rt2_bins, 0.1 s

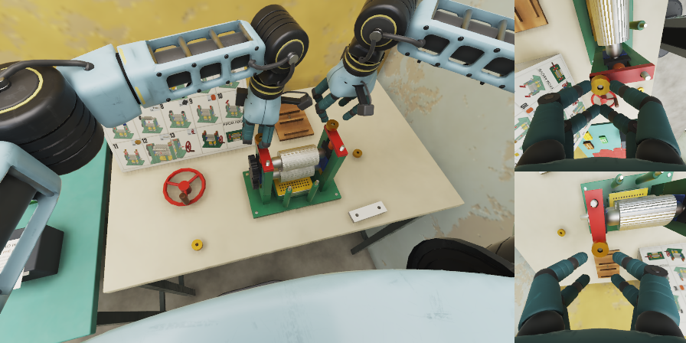R 455 -275 250, 17 -2 -99, 12 99 0, 33, tips 19 -24 131, 19 24 131, -19 24 131, -19 -24 131. L 443 -87 226, 3 17 -98, -98 21 0, 21, tips 19 19 130, 19 -18 131, -19 -6 126, -19 5 127. Base. Camera 119 -18 649, 48 -11 -87, -23 -97 0

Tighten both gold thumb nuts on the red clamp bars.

0 128 128 128 128 128 128 181 128 128 128 128 128 128 128 128 128 128 128 128 129 128 128 128 128 119 242 128 128 128 128 128 128 128 128 128 128 128 128 128 128 128
